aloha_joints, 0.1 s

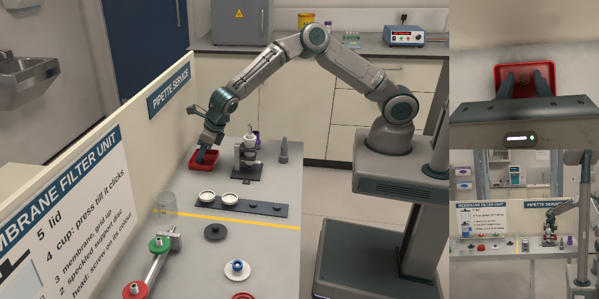R joints -8 51 38 78 -56 46 -122, 672 324 26, 40 6 -91, 13 -99 0, 36. Torso joints 423. Camera 253 1236 612, 30 -82 -49, -95 -33 -3
[-0.146, 0.894, 0.670, 1.369, -0.979, 0.812, -2.129, 0.32, 0.423]

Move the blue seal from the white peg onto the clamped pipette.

[-0.138, 0.870, 0.690, 1.354, -0.954, 0.845, -2.158, 0.32, 0.423]
